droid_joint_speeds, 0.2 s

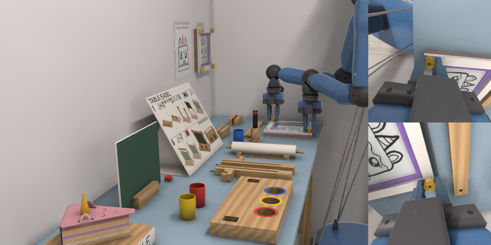R joints -1 4 96 0 -100 -85, 463 -211 42, 0 0 -100, 100 -8 0, 26. L joints -51 -7 108 0 -101 136, 278 -24 42, 0 0 -100, 100 -8 0, 24. Torso joints 691. Base. Camera 144 1917 505, 34 -92 -22, -94 -34 -3

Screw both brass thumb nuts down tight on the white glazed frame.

[0.00, 0.00, 0.00, 0.00, 0.00, 2.23, 1.00, 0.00, 0.00, 0.00, 0.00, 0.01, -2.22, 1.00, 0.000, 0.000, 0.000, 0.00]
